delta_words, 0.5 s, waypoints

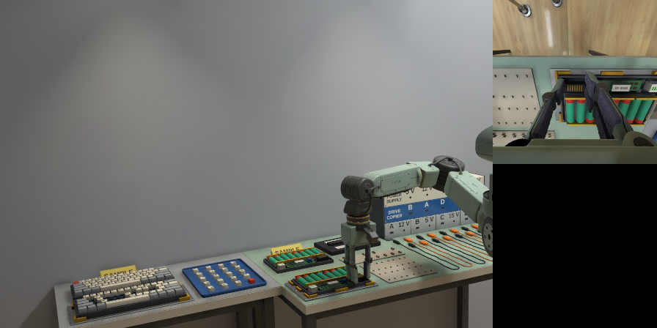R 285 613 1557, 0 100 0, -94 0 -35, 35. Camera 1453, -1 18 98, 100 6 0

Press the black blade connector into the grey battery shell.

R down 15 tipaway 0 close 9
